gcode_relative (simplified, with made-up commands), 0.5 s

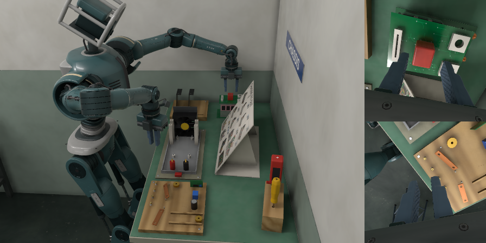R 312 -162 209, 1 0 -100, 97 -24 1, 18. L 531 498 137, 1 0 -100, 99 12 1, 46. Base. Camera 731 -1267 995, -23 83 -51, 97 24 -4

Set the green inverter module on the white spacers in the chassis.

T2 G91 G1 X-3.0 Y-0.1 Z-37.7 A-0.2 B0.4 C0.0 S46.2
